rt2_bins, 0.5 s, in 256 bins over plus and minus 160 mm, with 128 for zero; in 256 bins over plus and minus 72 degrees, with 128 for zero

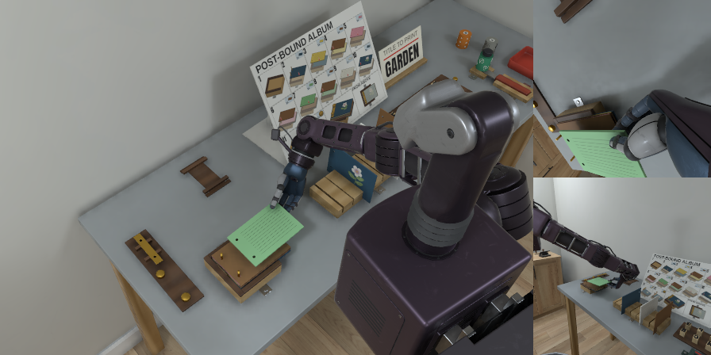R 486 -53 883, -53 84 -10, 15 -2 -99, 0, tips 13 33 104, 17 44 105, 4 43 105, -10 41 102, -23 40 92. Base. Camera -155 359 1895, 55 -34 -77, -53 -85 0

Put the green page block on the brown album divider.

0 128 140 134 128 128 129 255 128 128 128 128 128 128 128 128 128 128 128 128 128 128 128 128 128 128
